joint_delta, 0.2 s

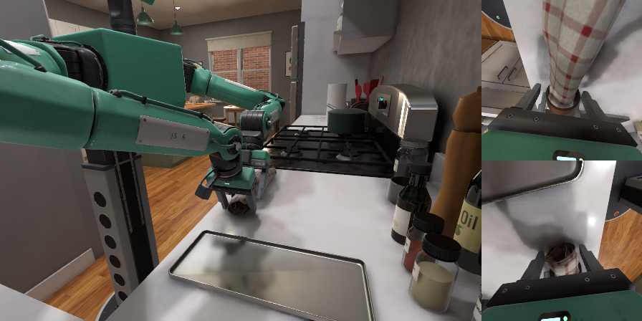R joints 84 46 -108 118 82 -51 -20, 475 -116 21, 0 37 -93, -100 -2 -1, 70. L joints 68 26 -89 111 70 -60 -4, 469 -64 35, 1 -49 -87, 100 2 0, 83. Torso joints 724. Base. Camera 704 -613 320, -38 87 -30, 92 39 -4

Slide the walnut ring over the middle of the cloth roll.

R500501500501501499499494 L500499500498502499499494 B500500500
